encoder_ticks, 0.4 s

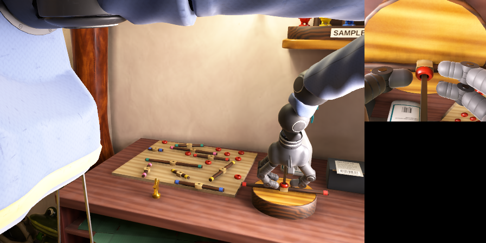R joints 94 76 -124 120 -39 -24 22, 647 -464 66, 41 9 -91, -18 98 2, 31, tips 0 -28 158, 15 25 160, -15 26 160. Torso joints 772. Base. Camera -331 -591 524, 87 42 -27, 43 -90 0
3122,2917,636,3413,1604,1777,2294,31,0,-28,158,15,25,160,-15,26,160,772,0,0,2048

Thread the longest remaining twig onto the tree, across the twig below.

3129,2934,642,3432,1588,1772,2300,31,0,-28,159,15,25,160,-15,26,160,772,0,0,2048
